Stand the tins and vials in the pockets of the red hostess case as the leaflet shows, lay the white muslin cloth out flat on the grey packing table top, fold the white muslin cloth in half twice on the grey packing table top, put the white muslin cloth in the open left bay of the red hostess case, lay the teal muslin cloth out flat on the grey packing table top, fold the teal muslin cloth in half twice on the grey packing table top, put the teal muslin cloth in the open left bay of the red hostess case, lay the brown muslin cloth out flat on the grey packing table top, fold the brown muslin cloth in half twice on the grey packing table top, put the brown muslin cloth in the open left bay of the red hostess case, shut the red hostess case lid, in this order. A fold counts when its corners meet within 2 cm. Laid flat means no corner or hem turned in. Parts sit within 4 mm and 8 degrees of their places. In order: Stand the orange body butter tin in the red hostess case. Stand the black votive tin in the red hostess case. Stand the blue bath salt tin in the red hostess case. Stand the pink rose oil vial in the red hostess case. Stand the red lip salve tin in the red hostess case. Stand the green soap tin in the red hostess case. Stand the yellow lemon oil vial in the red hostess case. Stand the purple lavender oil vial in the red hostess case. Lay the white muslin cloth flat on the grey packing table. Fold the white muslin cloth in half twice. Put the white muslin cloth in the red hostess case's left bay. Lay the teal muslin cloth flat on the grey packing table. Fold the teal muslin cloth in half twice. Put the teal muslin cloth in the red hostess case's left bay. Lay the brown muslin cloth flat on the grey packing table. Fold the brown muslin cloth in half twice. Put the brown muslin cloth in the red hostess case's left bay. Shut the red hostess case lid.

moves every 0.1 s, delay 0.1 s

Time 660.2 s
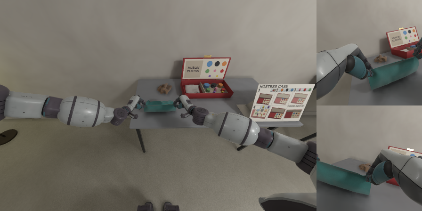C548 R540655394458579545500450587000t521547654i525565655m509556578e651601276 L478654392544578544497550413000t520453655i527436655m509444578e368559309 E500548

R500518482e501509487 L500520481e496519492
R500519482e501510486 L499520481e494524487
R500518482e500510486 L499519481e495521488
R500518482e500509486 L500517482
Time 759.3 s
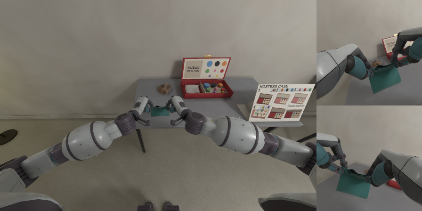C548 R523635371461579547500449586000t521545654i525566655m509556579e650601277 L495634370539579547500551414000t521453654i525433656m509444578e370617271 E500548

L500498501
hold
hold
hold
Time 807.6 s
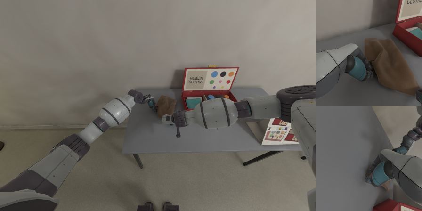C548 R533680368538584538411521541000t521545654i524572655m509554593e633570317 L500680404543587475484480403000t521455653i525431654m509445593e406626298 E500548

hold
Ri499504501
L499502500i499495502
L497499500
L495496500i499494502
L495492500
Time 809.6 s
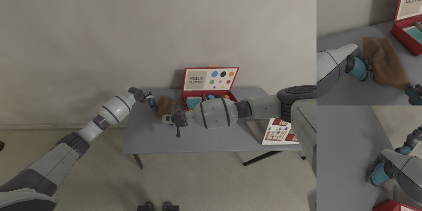C548 R533680367538584538411521541000t521545654i524572655m509554593e633570316 L501676400542585468484472405000t521455653i524428655m509445593e406625300 E500548

L501508500
L501507501
L500506500
L500505500
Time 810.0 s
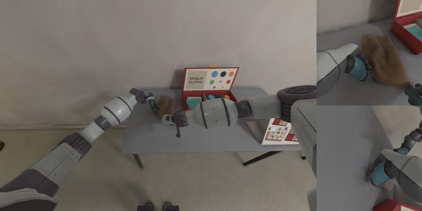C548 R533680367538584538411521541000t521545654i524572655m509554593e633570316 L503679399542584466484470406000t521455653i524428655m509445593e407626300 E500548

Ri499504501
hold
Li499498500
Li499498501
Li499497501
L498503500
L496503500i499496501
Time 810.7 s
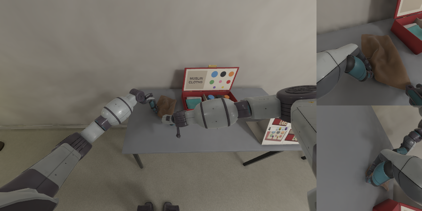C548 R533680367538584538411521541000t521545654i524572655m509554593e633570317 L503680399542584466484470406000t521455653i524431655m509445593e407626300 E500548

L493503500i499495501
Ri499503502 L491503500
L488503500
L487503501i498494501
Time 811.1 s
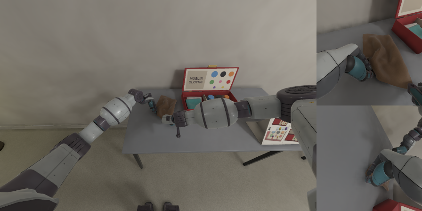C548 R532679367537584538411521541000t521545654i524571655m509554593e633570317 L500680399542584466484470406000t521455653i524430654m509445593e406626299 E500548

L486503501
Ri499505501 L487503500i498494502
L487503500
Ri499506500 L487503500
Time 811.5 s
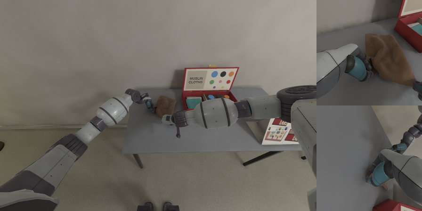C548 R532679367537584538411521541000t521545654i524571656m509554593e633570317 L495679399542584466484470406000t521455653i524429655m509445593e403625298 E500548

L487504501
L489504501
L492504500
L495504500
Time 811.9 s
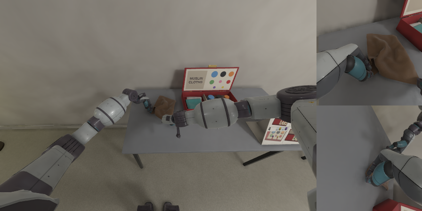C548 R533680367538584538411521541000t521545654i524572655m509554593e633570317 L491679399542584466484470406000t521455653i524429655m509445593e400624297 E500548

L497504500i499495501
Ri500504501 Le497498501
hold
Ri500503501
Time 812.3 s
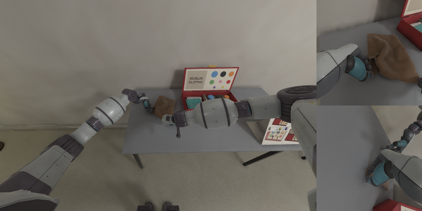C548 R533679367538584538411521541000t521545654i524572655m509554593e633570317 L489679399542584466484470406000t521455653i524429655m509445593e399624297 E500548

L498504499
L496504499
L494504498i499495500
L492504497
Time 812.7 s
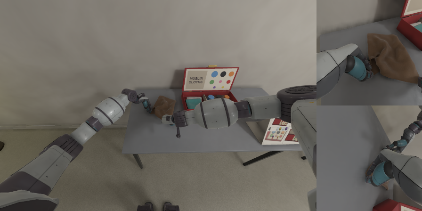C548 R532679367538584538411521541000t521545654i524572655m509554593e633570317 L489679399542584466484470406000t521455653i524428655m509445593e399624297 E500548

L489504496
L487504494
L486503493
L485503494
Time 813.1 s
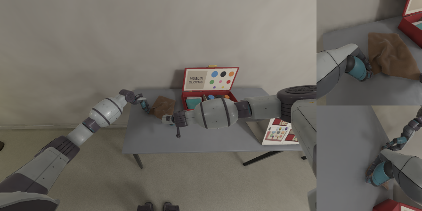C548 R533679367538584538411521541000t521545654i524572655m509554593e633570316 L485679397542584466484470406000t521455653i524427654m509445593e396623294 E500548

L485504494
L485504494i499497502
Ri500503501 L485504493i499498502
L485504493
